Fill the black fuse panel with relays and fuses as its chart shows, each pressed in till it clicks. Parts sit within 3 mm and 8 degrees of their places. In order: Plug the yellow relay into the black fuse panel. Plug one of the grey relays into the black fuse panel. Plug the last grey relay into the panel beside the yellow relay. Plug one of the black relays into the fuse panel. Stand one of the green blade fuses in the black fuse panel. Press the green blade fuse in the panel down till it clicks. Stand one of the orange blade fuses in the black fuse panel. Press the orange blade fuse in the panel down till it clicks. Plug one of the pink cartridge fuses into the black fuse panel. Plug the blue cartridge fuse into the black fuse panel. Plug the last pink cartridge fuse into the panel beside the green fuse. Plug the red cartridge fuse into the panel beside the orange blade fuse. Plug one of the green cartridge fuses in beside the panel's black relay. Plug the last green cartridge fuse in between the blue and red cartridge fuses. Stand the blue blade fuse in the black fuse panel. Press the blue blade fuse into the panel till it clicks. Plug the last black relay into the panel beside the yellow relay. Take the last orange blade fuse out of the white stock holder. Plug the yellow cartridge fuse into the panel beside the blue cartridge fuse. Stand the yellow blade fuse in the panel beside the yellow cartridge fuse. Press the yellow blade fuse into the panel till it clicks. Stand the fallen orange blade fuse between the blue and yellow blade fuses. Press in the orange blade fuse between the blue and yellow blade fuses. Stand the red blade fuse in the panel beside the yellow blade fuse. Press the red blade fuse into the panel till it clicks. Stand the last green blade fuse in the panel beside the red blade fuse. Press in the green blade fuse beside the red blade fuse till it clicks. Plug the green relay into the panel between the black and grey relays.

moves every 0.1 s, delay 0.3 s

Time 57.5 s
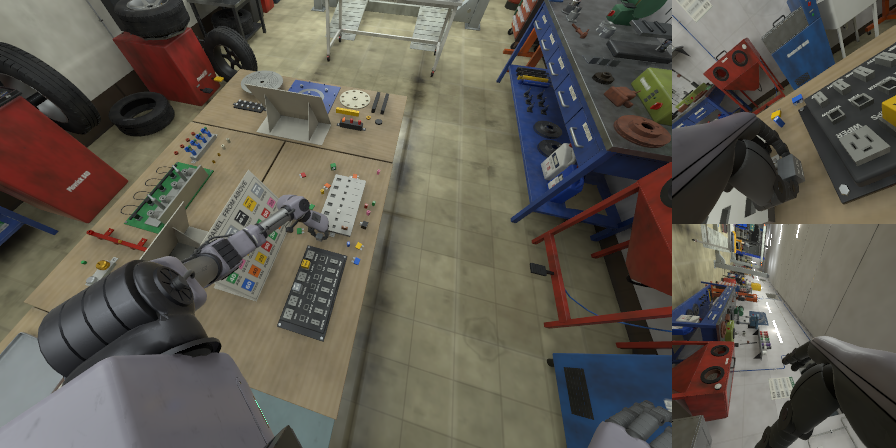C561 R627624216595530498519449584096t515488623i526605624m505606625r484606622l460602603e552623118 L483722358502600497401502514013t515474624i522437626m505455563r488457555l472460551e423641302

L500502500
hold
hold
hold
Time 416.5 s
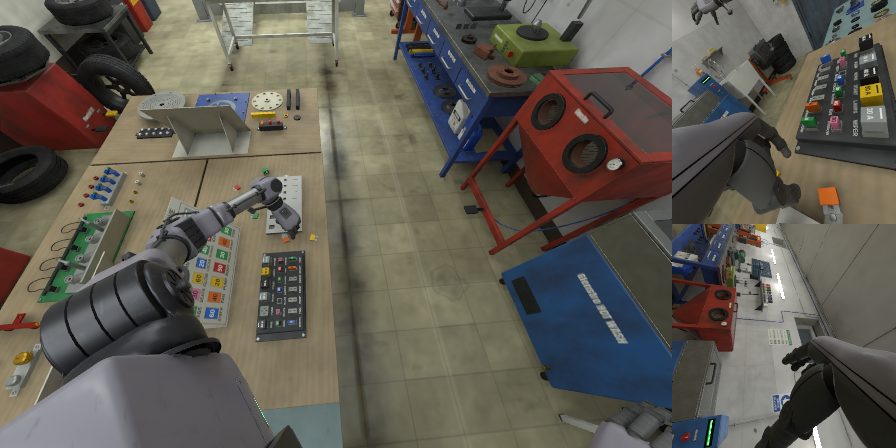C560 R630627221595530499517448584096t515488623i526605624m505606625r484606622l460602603e553626119 L452712358501600500424500565022t515479624i523428626m505456574r489460566l473463559e404630311

B463522443
B471517455
B481511471
hold
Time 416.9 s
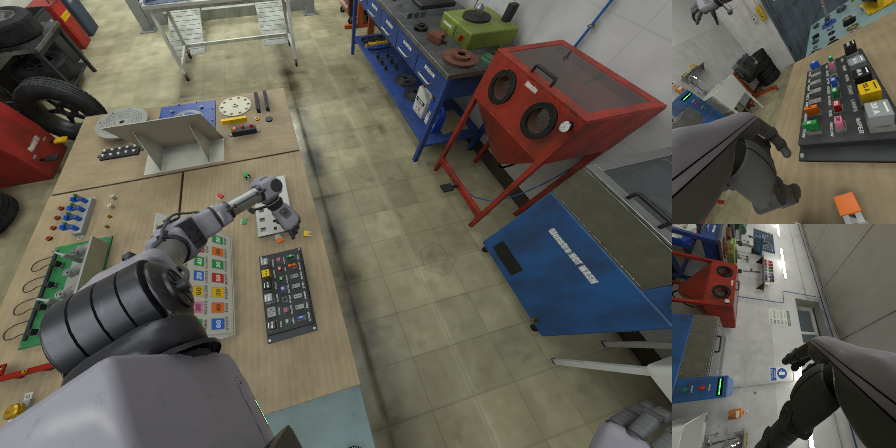C561 R625628210595530496520449583096t515488623i526605624m505606625r484606622l460602603e549626113 L453713354500600500426500568022t515479624i523428626m505456574r489460566l473463559e404631308

hold
hold
hold
hold
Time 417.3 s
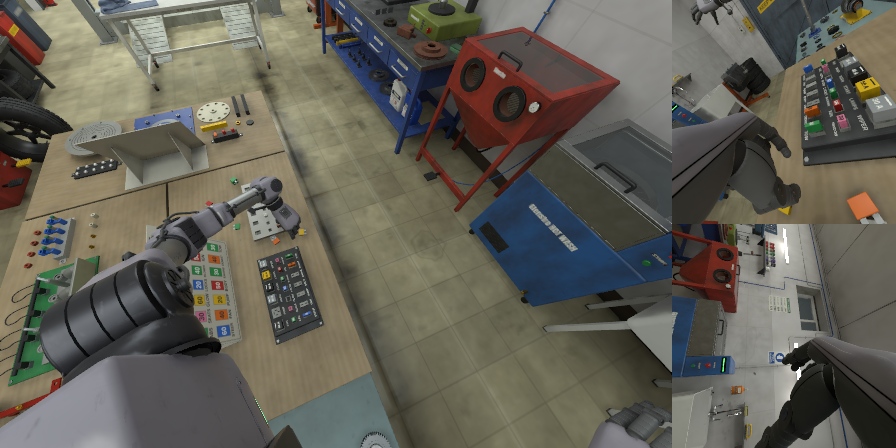C561 R628622213595530499518449584096t515488623i526605624m505606625r484606622l460602603e554621114 L451707351500600500425500566022t515479624i523428626m505456574r489460566l473463559e404625305

hold
L500501500502496501500t500501500
L500503500504492503500i500499500
L499504500506489504500
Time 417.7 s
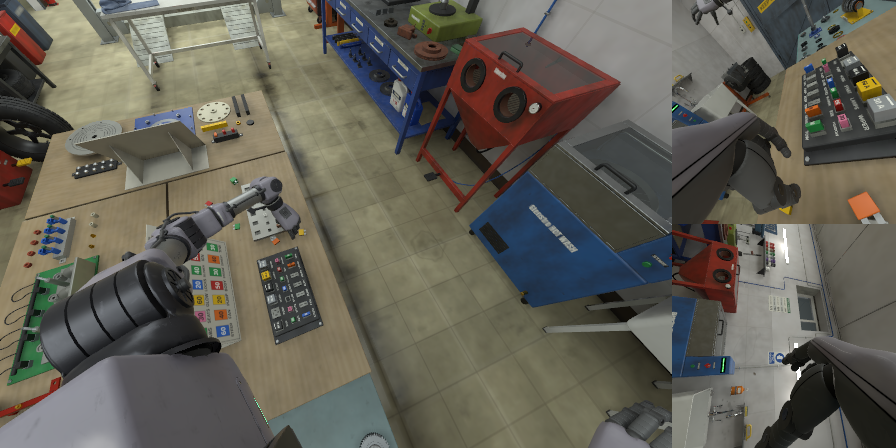C561 R628622213595530498518448584096t515488623i526605624m505606625r484606622l460602603e554621114 L451707352500600500424500566022t515479624i523428626m505456574r489460566l473463559e404625305

L500505500508486504500
L499505500508485504500
L499504499508484504500
L499503500509484503500
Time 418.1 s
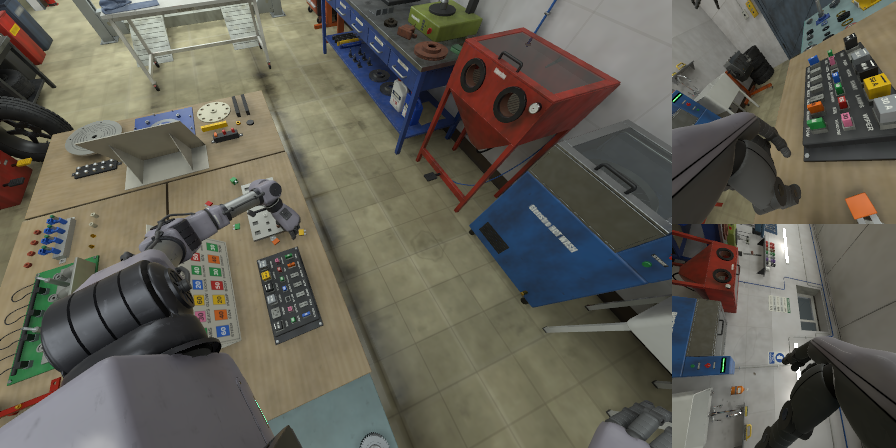C561 R628622213595530498518448584096t515488623i526605624m505606625r484606622l460602603e554621114 L451708352497600503420496560023t515479624i523428626m505456574r489460566l473463559e400624303

L498503499509484502500
L496504499509484502500
L496504499509484501500
L495503499510484501500
